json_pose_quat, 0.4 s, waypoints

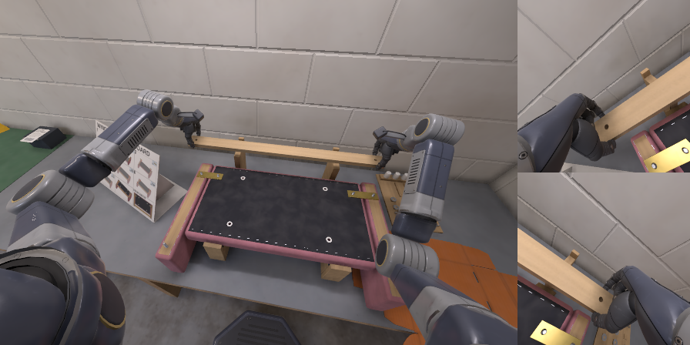R 651 -317 266, 0 0 -100, 100 0 0, 27, tips 15 18 124, 15 74 125, 7 45 63, -10 42 56, -22 42 51. L 660 347 266, 0 1 -100, -100 1 0, 27, tips 15 -18 124, 15 -75 125, 6 -45 63, -10 -42 56, -22 -41 51. Base. Camera 114 13 740, 66 10 -75, 16 -99 0
{"right": {"position": [0.651, -0.317, 0.266], "rotation": [0.000, -0.708, -0.706, -0.001], "gripper": 0.027, "thumb": [0.015, 0.018, 0.124], "index": [0.015, 0.074, 0.125], "middle": [0.007, 0.045, 0.063], "ring": [-0.010, 0.042, 0.056], "little": [-0.022, 0.042, 0.051]}, "left": {"position": [0.660, 0.347, 0.266], "rotation": [0.004, -0.705, 0.710, 0.001], "gripper": 0.027, "thumb": [0.015, -0.018, 0.124], "index": [0.015, -0.075, 0.125], "middle": [0.006, -0.045, 0.063], "ring": [-0.010, -0.042, 0.056], "little": [-0.022, -0.041, 0.051]}, "base": [0.000, 0.000, 0.000]}

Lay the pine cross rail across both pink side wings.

{"right": {"position": [0.540, -0.333, 0.267], "rotation": [0.003, -0.708, -0.706, 0.000], "gripper": 0.012, "thumb": [0.015, 0.041, 0.119], "index": [0.018, 0.052, 0.120], "ring": [-0.010, 0.043, 0.055], "little": [-0.021, 0.042, 0.051]}, "left": {"position": [0.549, 0.332, 0.266], "rotation": [0.001, -0.704, 0.710, 0.002], "gripper": 0.012, "thumb": [0.017, -0.040, 0.119], "index": [0.018, -0.053, 0.120], "middle": [0.006, -0.044, 0.063], "ring": [-0.010, -0.042, 0.057], "little": [-0.021, -0.041, 0.051]}}
